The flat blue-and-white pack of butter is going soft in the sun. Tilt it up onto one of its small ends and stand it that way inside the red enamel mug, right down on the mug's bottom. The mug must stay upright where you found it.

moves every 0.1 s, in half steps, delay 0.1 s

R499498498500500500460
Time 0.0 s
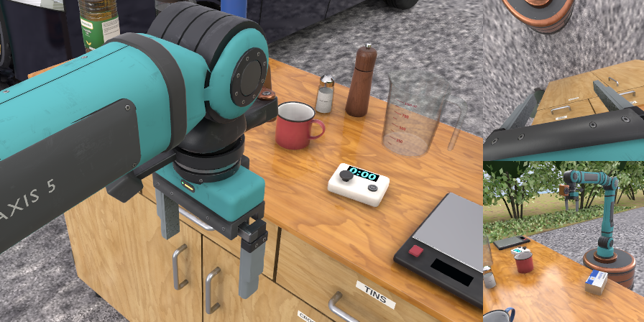C535 R497599350500600500426500567110

R496498506502500499460
R492498517504498498460
R482502539505496498500
R472504565510494498500
R461508594514492496500
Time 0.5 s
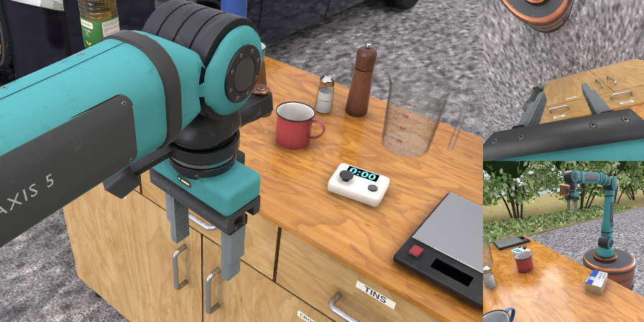C535 R496599354501600502425499566068

R452508618517490494500
R446512629519490494500
R444514635521490493500
R442516635521490493500
R440516636522490490500
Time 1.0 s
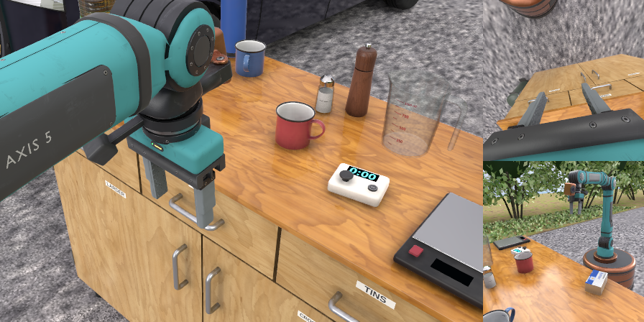C535 R486602377504599513421495561068

R440518636520488491500
R440518636520488491500
R440520636521488493500
R441522638523490492500
R442524635522490490500
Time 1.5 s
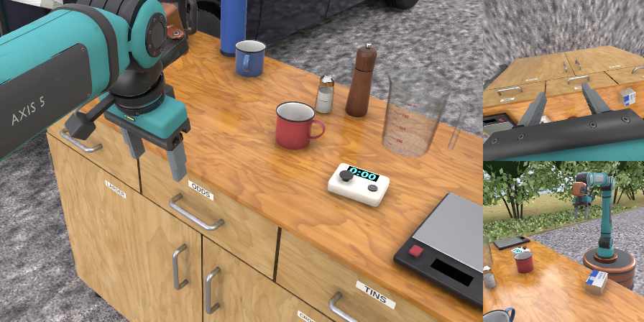C535 R475606405509596526416493554068

R442526635522490490500
R444526635519490489500
R444530635520490491500
R446532634521490488500
R448534633521488488500
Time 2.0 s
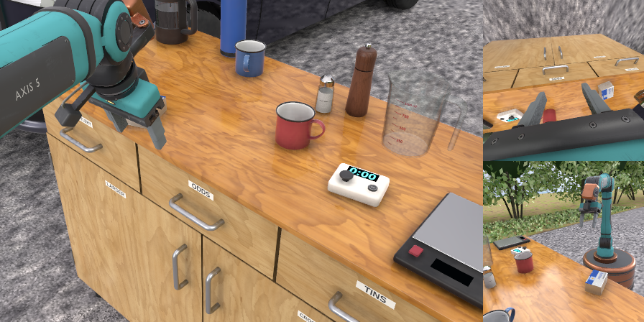C535 R464611429513592538412492548068

R447536631521488488500
R450540632523488488500
R451544631523490488500
R454546628522490486500
R460548621522490486500
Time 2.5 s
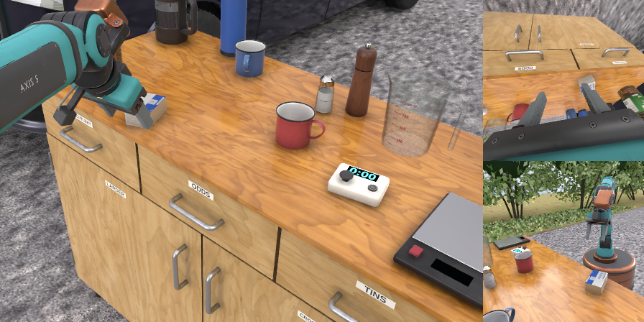C535 R453620459517583553408494539068

R464548610520490487500
R471546596520492487500
R478542582517492488500
R483536569516494491500
R489532553512494492500
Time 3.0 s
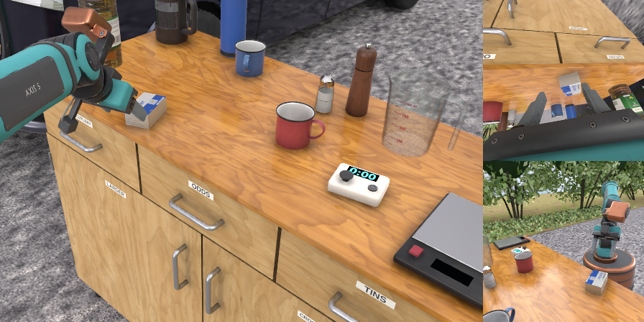C535 R447630480521574564406498533068

R493522538510496493500
R494516525
R498508514505498498500
hold
R500498500
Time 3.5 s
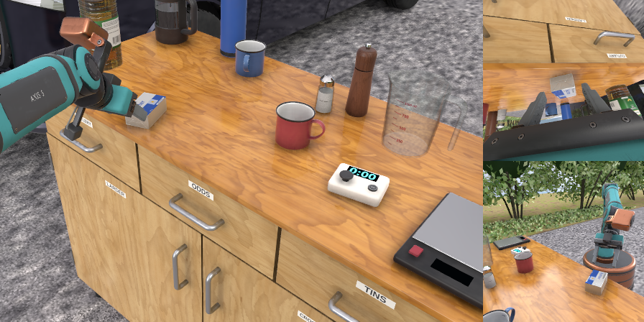C535 R445635487522570568405500531068

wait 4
R500494496
R500492496
hold
hold
hold
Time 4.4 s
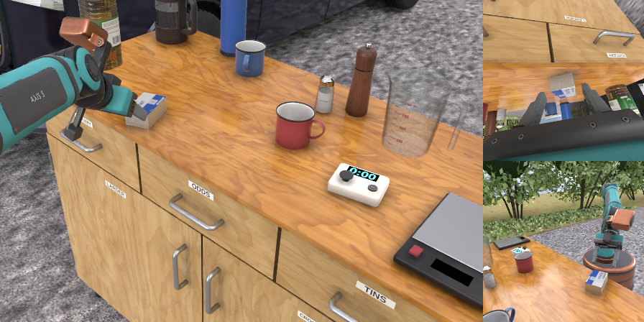C535 R445634487522569569405500531068

R506506504
R510516513
R515528524
R515534533
R513534534499500498500
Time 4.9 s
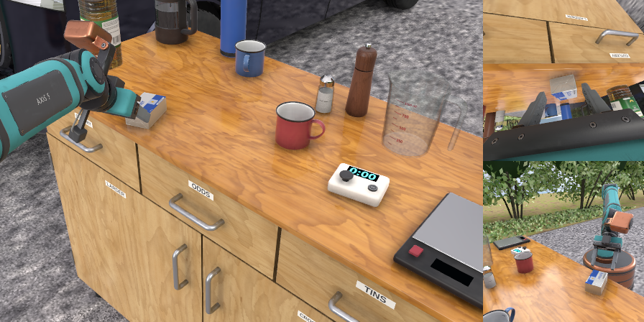C535 R446636489522569569405500531068

R512530532499500498497
R510522522
R507514515500500500497
hold
R501498502501500502497
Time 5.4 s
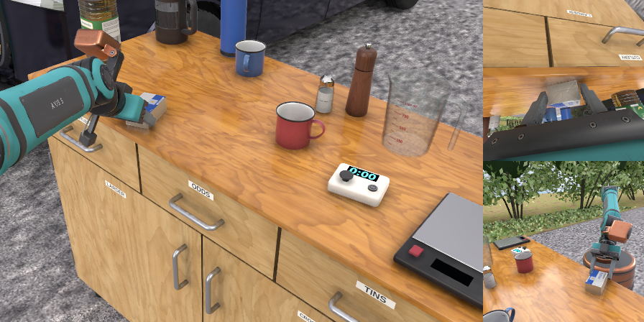C535 R449643495522570568405501530062

hold
R501496497500500500497
hold
R501496497500500500497
hold
R503494497498498501500
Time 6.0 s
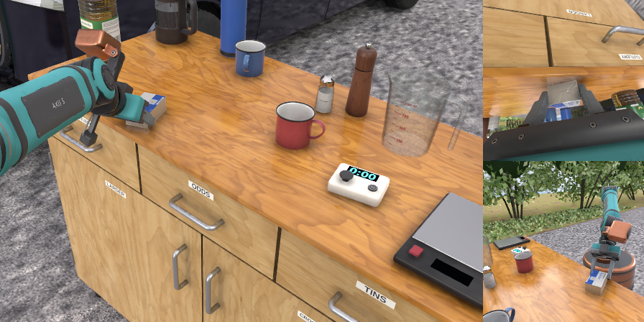C535 R449643495522570568405500530056

R505488496492494501500
R509482491483488506500
R513476490475480507500
R516470486468474508500
R516466486466468507500
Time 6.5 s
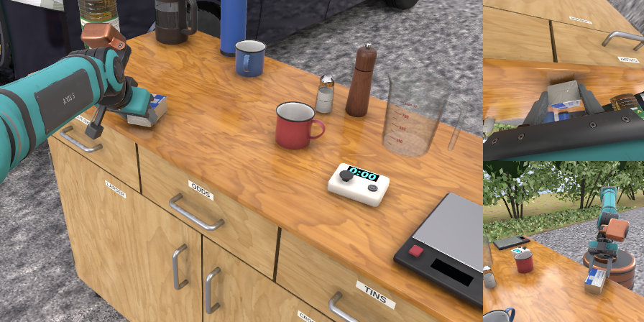C535 R451641494516577562403500524057

R518464486465466505500
R519466485465464505500
R519470485464464503500
R522472486465464500500
R522474486464462498500
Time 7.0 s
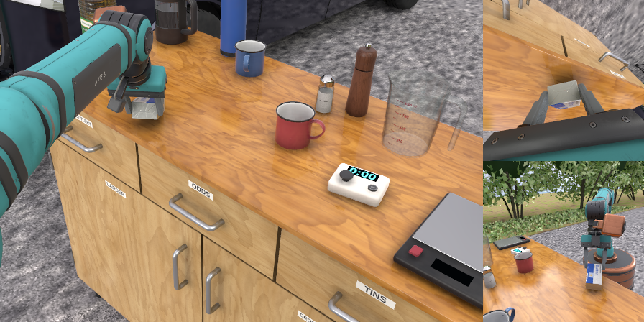C535 R454636492500590543400500500056

R522474486466462498500
R523476483467462495500
R525478482469462494500
R525478482470460492500
R527480481469460490500
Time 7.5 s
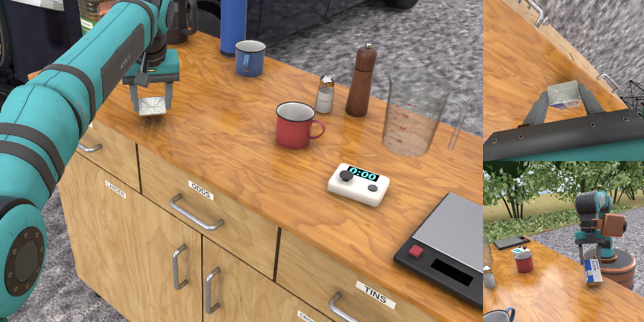C535 R458632489494598520403500474056

R528482479470460487500
R530482478472460486500
R529482476474458485500
R532482475476458485500
R534484474475458483500
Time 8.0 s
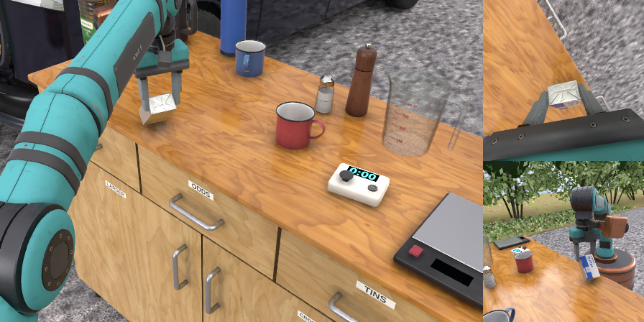C535 R464629486500600499415500447056

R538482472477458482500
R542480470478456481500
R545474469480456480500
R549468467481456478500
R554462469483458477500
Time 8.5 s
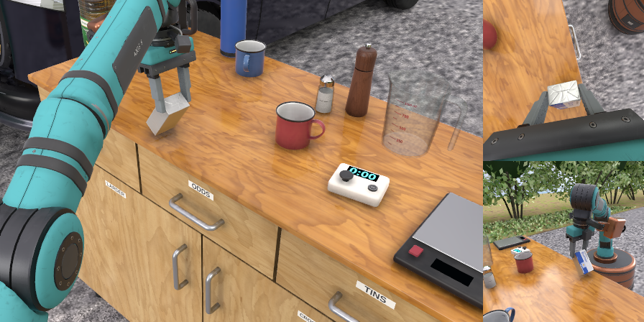C535 R472626481514598486435499424056

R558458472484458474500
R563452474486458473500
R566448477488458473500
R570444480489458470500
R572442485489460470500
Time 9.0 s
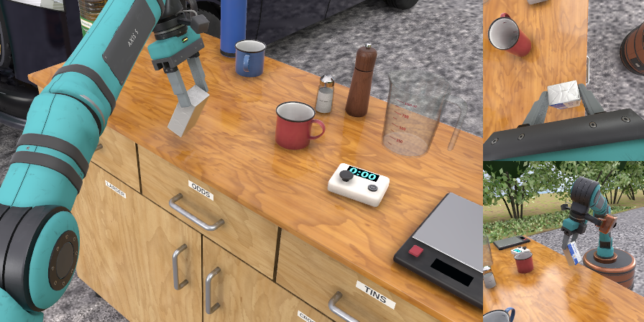C535 R484618476535592484459499409056

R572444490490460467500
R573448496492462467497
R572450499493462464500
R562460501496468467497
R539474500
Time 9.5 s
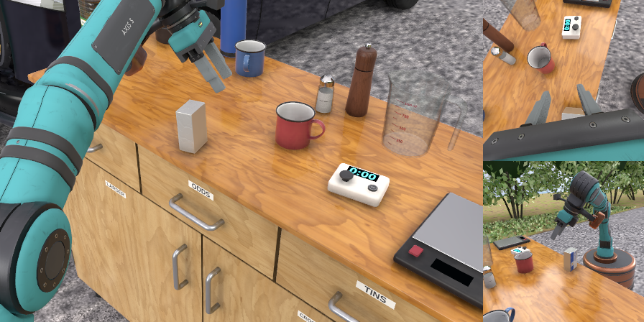C535 R498608475558581490485499401048

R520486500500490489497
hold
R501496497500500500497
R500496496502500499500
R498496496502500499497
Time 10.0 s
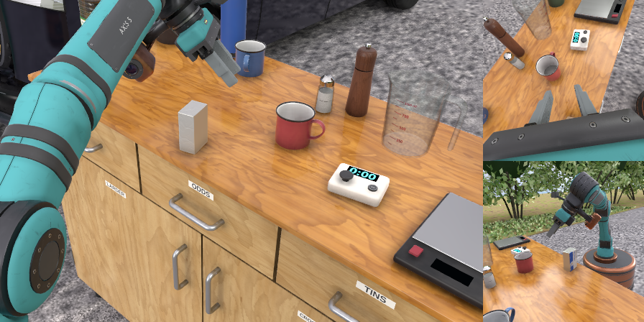C535 R502606475563577494492499400042

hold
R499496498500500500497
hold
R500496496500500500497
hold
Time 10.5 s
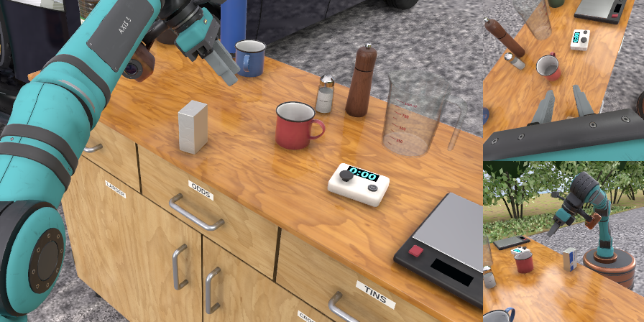C535 R502606475564577494492499400033

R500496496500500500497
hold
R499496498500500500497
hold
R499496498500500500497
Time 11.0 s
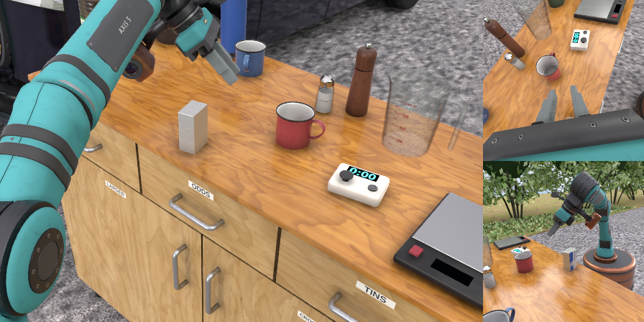C535 R502606475564577494492499400027

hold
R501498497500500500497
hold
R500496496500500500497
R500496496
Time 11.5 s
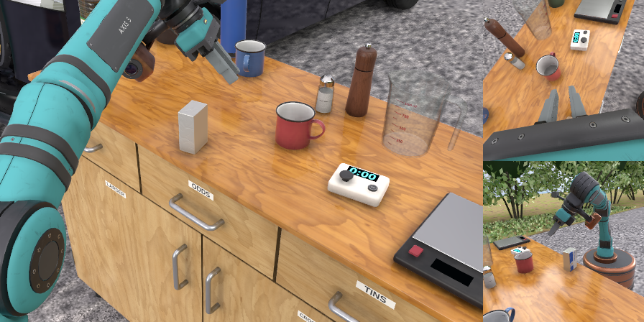C535 R502606475564577494492499400018

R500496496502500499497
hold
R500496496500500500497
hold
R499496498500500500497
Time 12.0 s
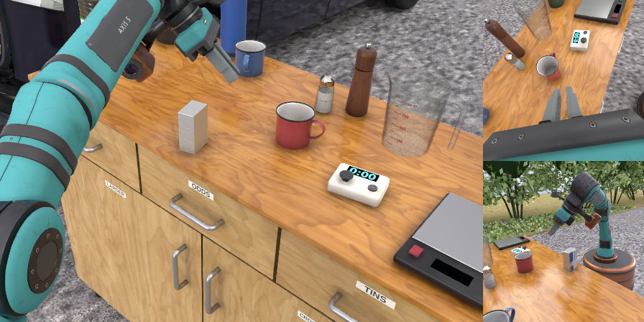C535 R502606475564577494492499400012

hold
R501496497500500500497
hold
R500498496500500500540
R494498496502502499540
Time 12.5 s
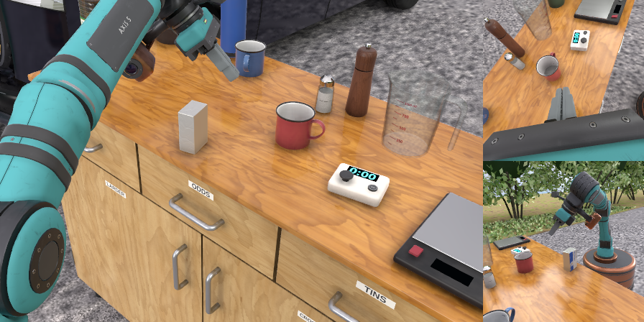C535 R502606475564577494492499400001

R484500498502506499540
R466504502500512500540
R448510506500518500523
R430518509499522498500
R416526509500526496500
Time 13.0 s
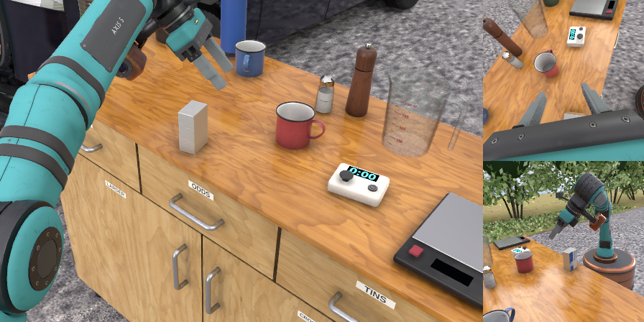C535 R496607476563577490485499401068

R415530510500528496500
R418536508500528496500
R434534505500524496500
R446534502498522496500
R462528499498518496500
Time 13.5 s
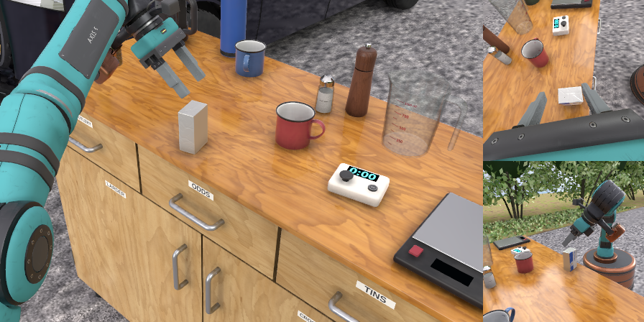C535 R481614479563575478468500405068

R471526498498516496500
R481522497499512498500
R489512496501508497500
R496506495
hold
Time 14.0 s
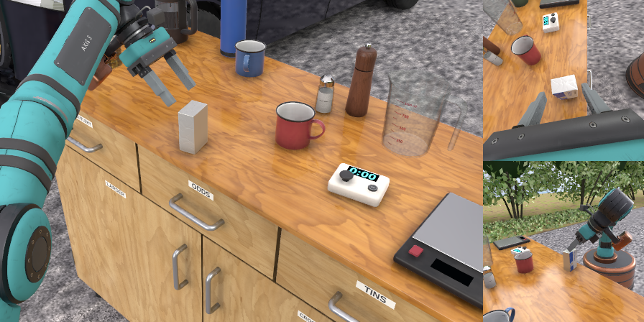C535 R476619479562573472459500409068

hold
hold
R506504493
R513510490499502503500
R522520486
R527524486
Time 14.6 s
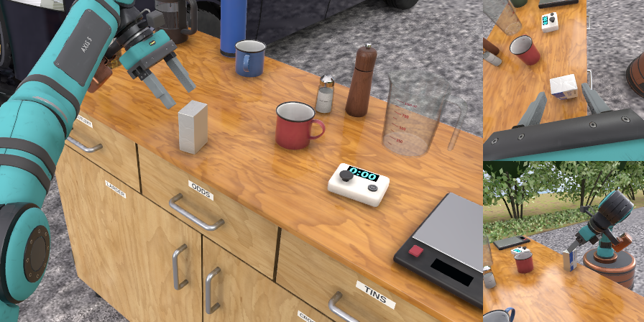C535 R476620478562573472459500409068

R526528484
R522524486500500500497
R517518488
R512512492500500500497
hold
